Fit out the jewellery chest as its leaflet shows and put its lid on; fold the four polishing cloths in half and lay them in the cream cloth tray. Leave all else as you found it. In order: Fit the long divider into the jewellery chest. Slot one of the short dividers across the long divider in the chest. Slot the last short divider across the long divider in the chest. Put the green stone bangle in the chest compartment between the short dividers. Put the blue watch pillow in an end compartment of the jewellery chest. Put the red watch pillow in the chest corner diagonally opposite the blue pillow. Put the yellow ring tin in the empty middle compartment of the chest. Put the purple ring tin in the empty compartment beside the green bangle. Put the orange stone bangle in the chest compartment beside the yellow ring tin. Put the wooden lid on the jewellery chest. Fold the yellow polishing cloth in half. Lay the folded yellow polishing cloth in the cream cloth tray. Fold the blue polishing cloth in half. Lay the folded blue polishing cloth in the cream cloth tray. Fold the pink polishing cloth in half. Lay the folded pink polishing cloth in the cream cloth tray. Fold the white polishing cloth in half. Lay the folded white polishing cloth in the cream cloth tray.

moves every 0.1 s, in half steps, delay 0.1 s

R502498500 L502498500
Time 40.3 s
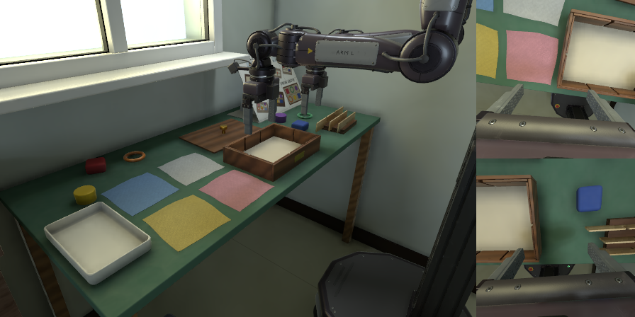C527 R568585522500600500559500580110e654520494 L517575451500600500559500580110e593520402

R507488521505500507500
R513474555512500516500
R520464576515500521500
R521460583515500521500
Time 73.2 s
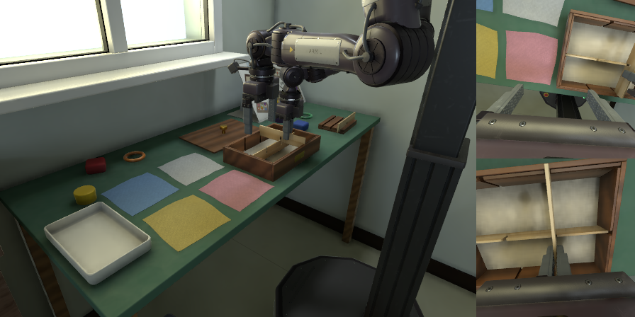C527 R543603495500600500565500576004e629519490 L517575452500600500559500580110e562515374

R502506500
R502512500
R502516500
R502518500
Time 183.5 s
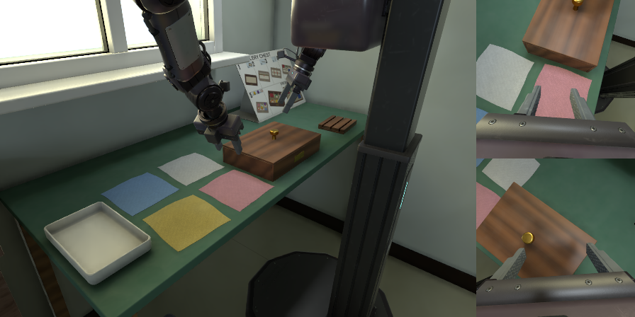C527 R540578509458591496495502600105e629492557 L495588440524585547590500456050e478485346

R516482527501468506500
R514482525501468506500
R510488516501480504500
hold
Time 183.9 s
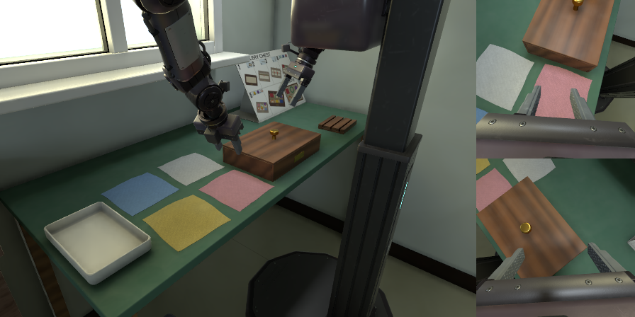C527 R542574515456589486471500596110e633478556 L495588440524585547590500456050e478485346

hold
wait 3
R502500498
hold
R500500498
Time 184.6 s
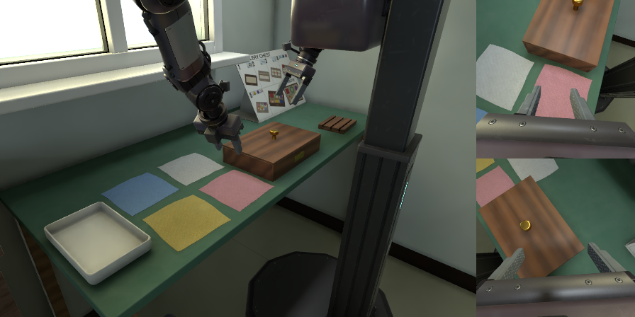C527 R543574515456588485468500595110e634477556 L495588440524585547590500456050e478485346

R500500498
hold
B500501500
B498508500
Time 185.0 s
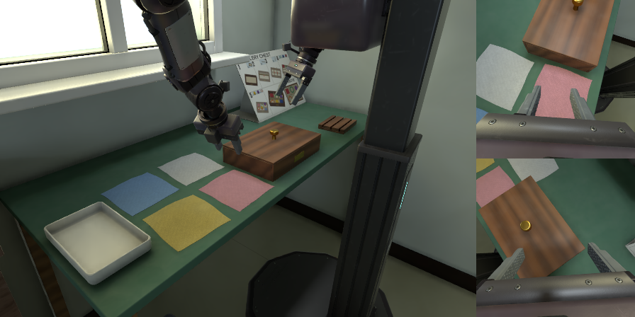C527 R542574515456588485468500595110e634477556 L495588440524585547590500456050e478485346

B495522500
B491536500
B488545500
B487549500
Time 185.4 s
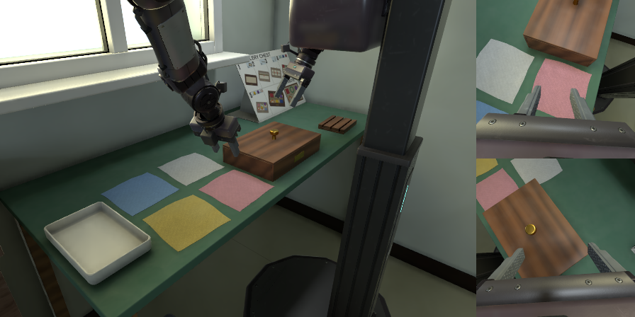C527 R540574509455588485468500595110e630477548 L492587434523585547590500456050e475485338

B489546500
B491536500
B495521500
hold
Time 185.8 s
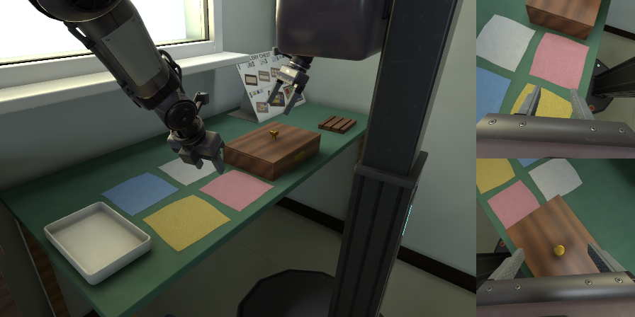C527 R531574487456589486468499595110e623477530 L484588412524585548590500456050e467485319

hold
hold
hold
hold
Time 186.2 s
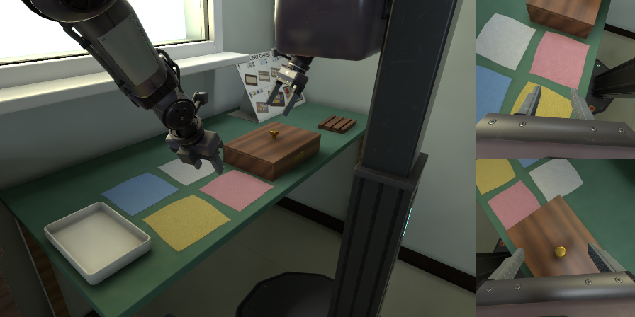C527 R531574488456588485468500595110e622477528 L484587413523585547590500456050e466486318

hold
hold
hold
hold
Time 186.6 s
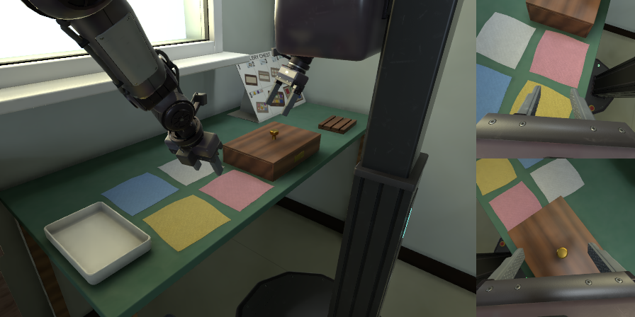C527 R531574486456588485468500595110e622477528 L483588412524585547590500456050e466485317

R502500500 L502500500
R502500498
Re498498502 Le502500502
R502500498e496494501 L502500498e504500503
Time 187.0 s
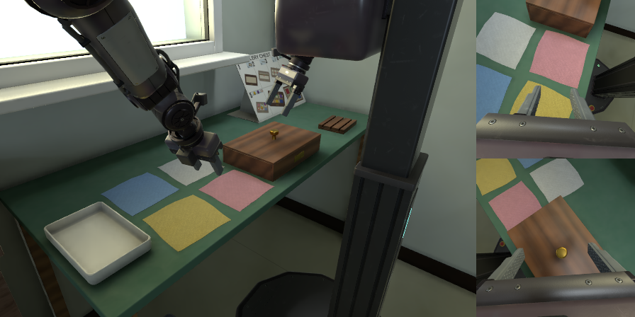C527 R531574487456588485468500595110e622477528 L483588412524585547590500456050e466485317

Re494494501 Le506498503
Re494494501 Le505498505
Re494492501 Le505496505
Re494492499 Le505496505
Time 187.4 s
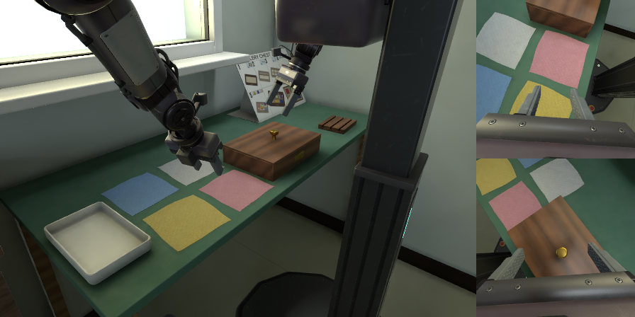C527 R531574487456588485468500595110e621475528 L484588412524585547590500456050e467485318

Re494492499 Le507494505
Re494490499 Le507492507
Re494490497 Le507492507
Re496492497 Le505494505
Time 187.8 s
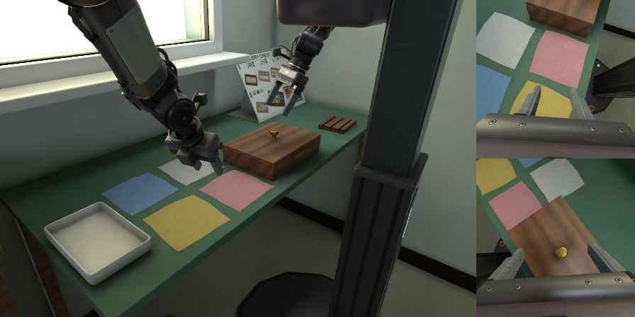C527 R531574487456588485468500595110e620473528 L484588412524585547590500456050e469483319

Re496494499 L502498498e504496503
R502496498e498496500 Le502496502
hold
hold
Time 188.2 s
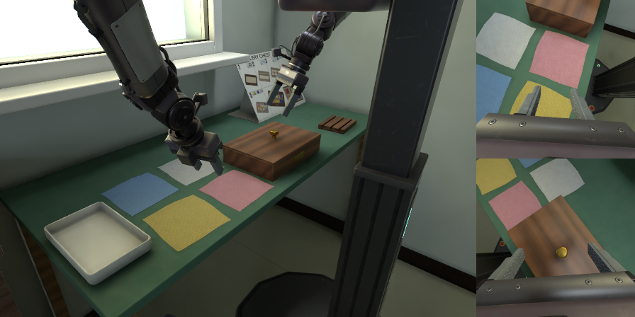C527 R531574487456588485468500595110e619472528 L484588412524585547590500456050e469482320

hold
hold
L498506500494488499500
L496514499488476498497
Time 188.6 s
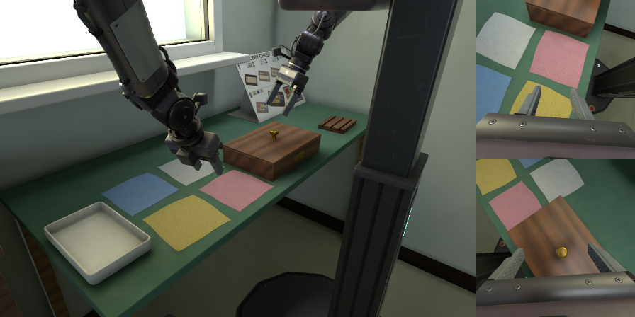C527 R531574487456588485468500595110e619472528 L483588412523585547590500457050e469482320

L496518499486472498500
L496518499486472500500
L496518499486470500500
L498518500486472498500
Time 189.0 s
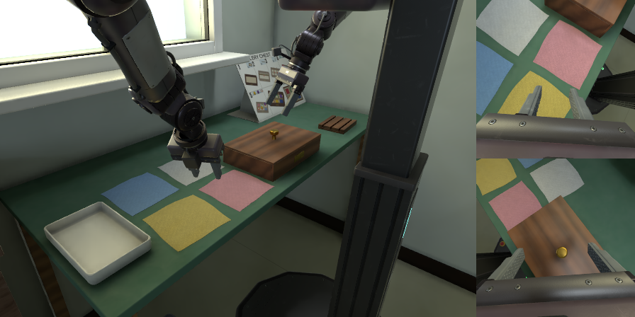C527 R531574487456588485468500595110e619471528 L482592412515590542597495477047e471485321

L498518500486472498500
L496518499486472498500
L496518499486472498500
R500500498 L496518497486472500497
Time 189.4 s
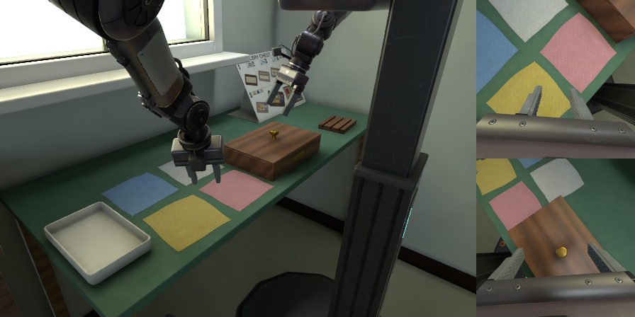C527 R531574487456588485468500595110e619471528 L481596412508593535600491499047e473490323

L498518498486472500500
L498518498486472498500
L498518500486472498500
L498518500486472498500
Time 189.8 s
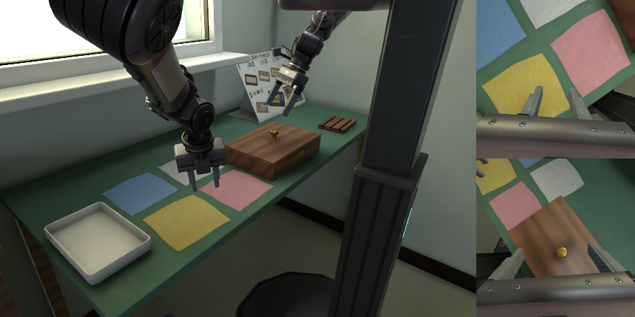C527 R531574487456588485468500595110e619472528 L480600412503597526597491522044e475496325

L498518498486472498500
L498516498486472498500
L498516498486472498500
L498516498486472500497
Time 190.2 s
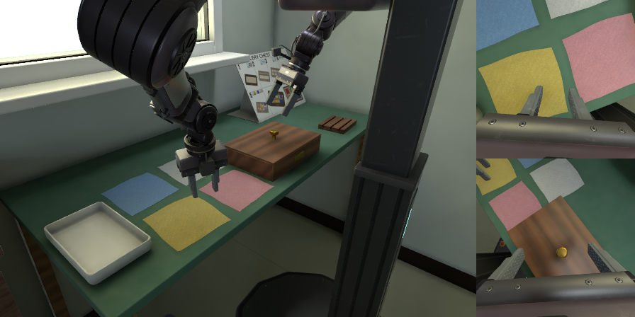C527 R531574487456588485468500595110e619472528 L480605412500599516590493543044e478503329

L498518498486472500500
L498518500486472498496
L498516498486472498500
L498516498488474498500
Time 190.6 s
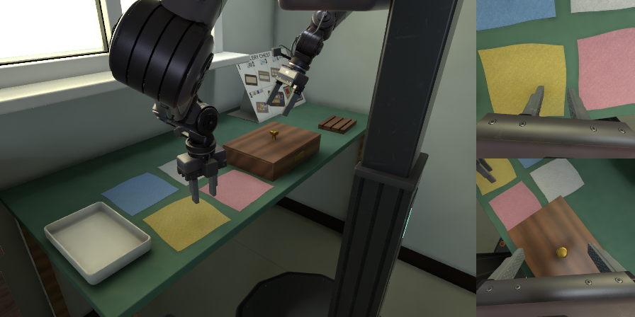C527 R531574487456588485468500595110e619472528 L479609412499600505578497562040e481510334

L500510498492484499500
hold
hold
hold
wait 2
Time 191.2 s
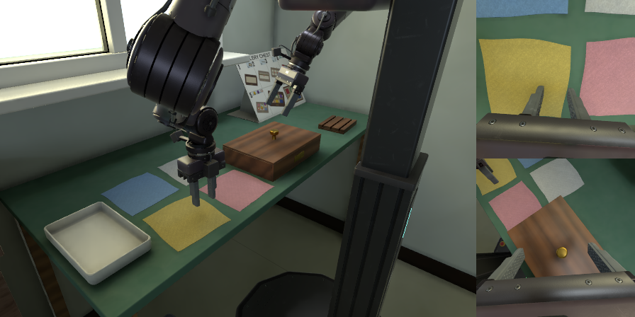C527 R531574487456588485468500595110e619472528 L479610412500600500572500569040e484513338

L500500498
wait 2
L500510498
L500520498
L500522498
L500518498
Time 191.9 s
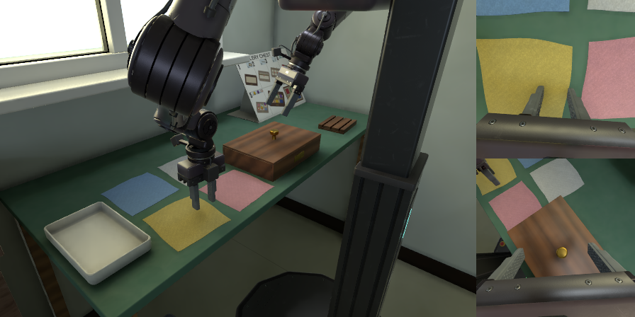C527 R531574487456588485468500595110e619472528 L479613412500600500572500569040e484514339

L500514498
L502508498
L502506498
L500506498
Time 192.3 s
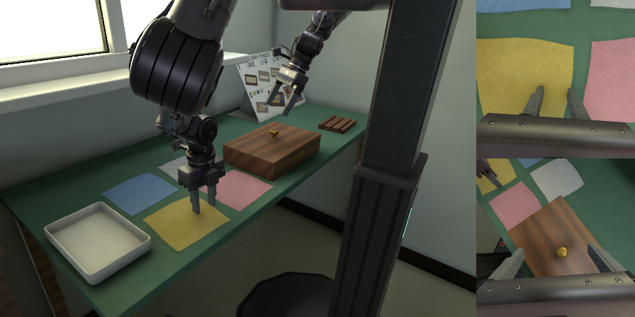C527 R531574487456588485468500595110e619472528 L479616412500600500572500569040e484514339

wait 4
L500502498
hold
hold
L500502498500500500494
hold
hold
hold
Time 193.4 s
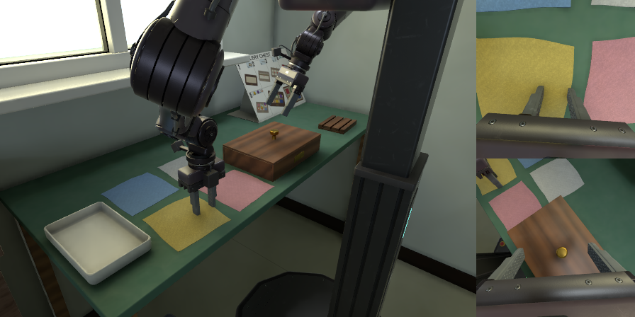C527 R531574487456588485468500595110e619472528 L479617412500600500572500569040e484514340

hold
L500502498
L500502498500500500495
hold
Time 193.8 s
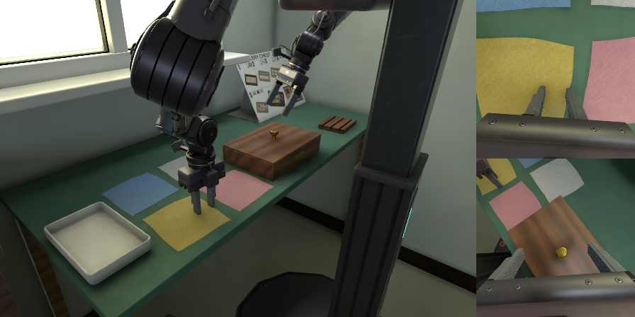C527 R531574487456588485468500595110e619472528 L479617412500600500572500569030e484515340

hold
hold
L500502498500500502494
hold
hold
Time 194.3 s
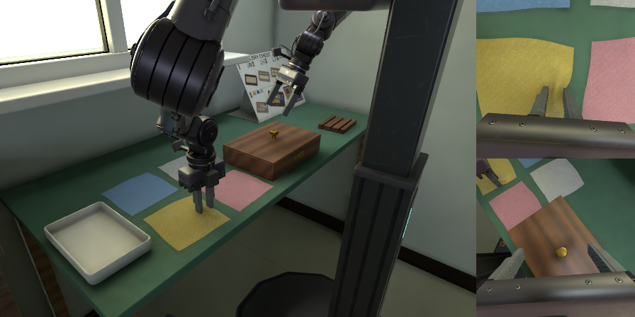C527 R531574487456588485468500595110e619472528 L479617412500600500572500569025e484515340

hold
L501502496500498500495
hold
hold
L499502496
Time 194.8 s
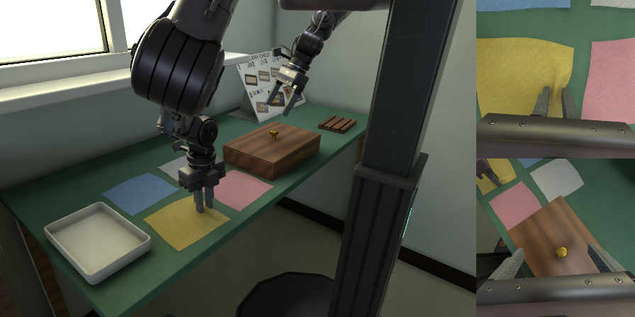C527 R531574487456588485468500595110e619472528 L479617412500600500572500570020e484515340

L499502496500500500493
hold
hold
hold
L501502496498500502493
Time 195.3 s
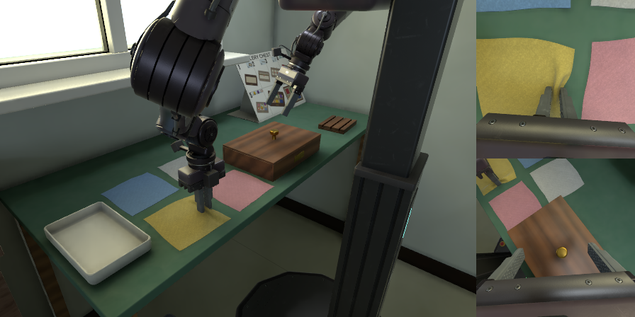C527 R531574487456588485468500595110e619472528 L479617412500600501572500570013e484515340

L501502496498500502493
L501502496500500500500
hold
hold
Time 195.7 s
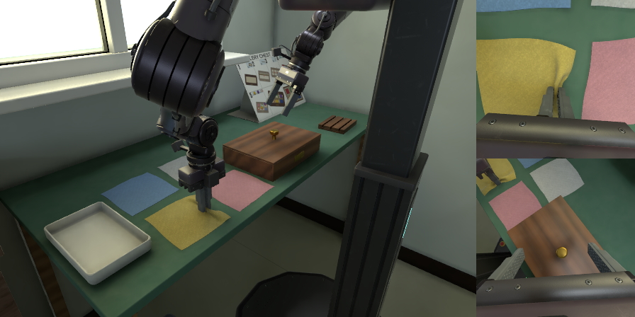C527 R531574487456588485468500595110e619472528 L479617412500600500572500570007e484515340

hold
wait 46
L497492493
L494482489
L490478488
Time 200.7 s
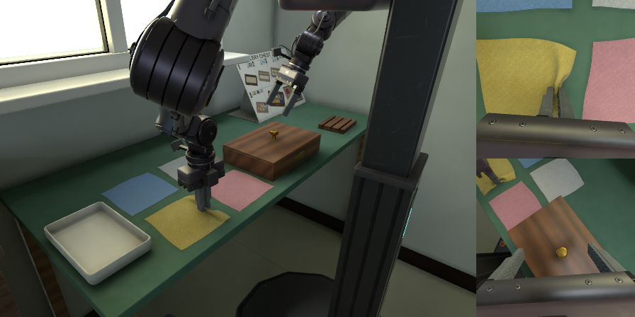C527 R531574487456588485468500595110e619472528 L478616411500600500572500570007e484514339

L488480486
L488480486
L486480486
L486482486
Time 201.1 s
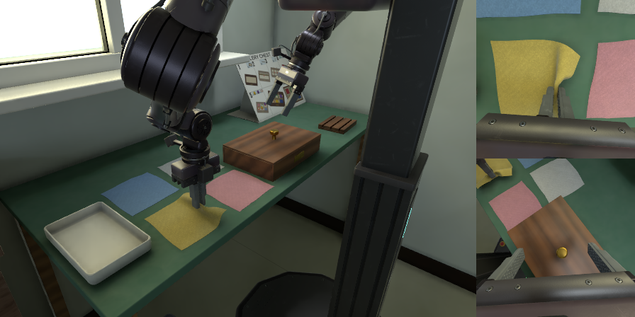C527 R531574487456588485468500595110e619472528 L476611409500600500572500570007e483512336

L487482484
L488482484
L487482484
L486482486
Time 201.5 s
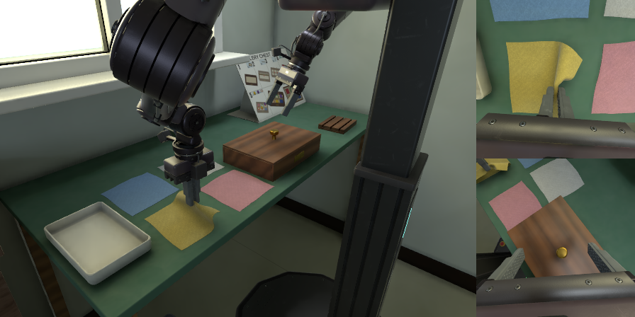C527 R531574487456588485468500595110e619472528 L472607405500600500572500570007e482509334

L486482486e487484494
L485482483
L488484486
L493490491
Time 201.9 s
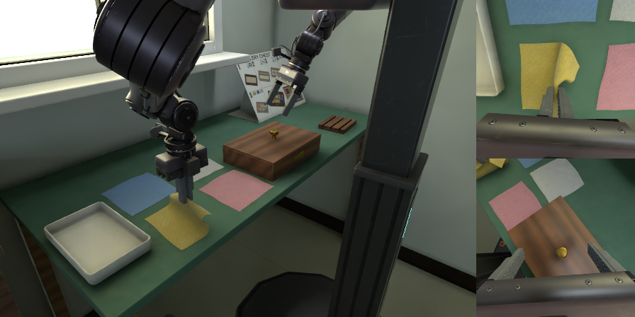C527 R531574487456588485468500595110e619472528 L469603402500600500572500570007e479506331

hold
hold
hold
hold
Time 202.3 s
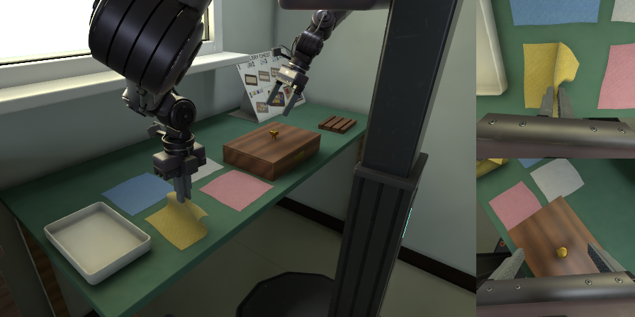C527 R531574487456588485468500595110e619472528 L469603402500600500572500570007e479505331

L500500498
L497504493505500495500
L494506489508500491500
L490506486510500489500
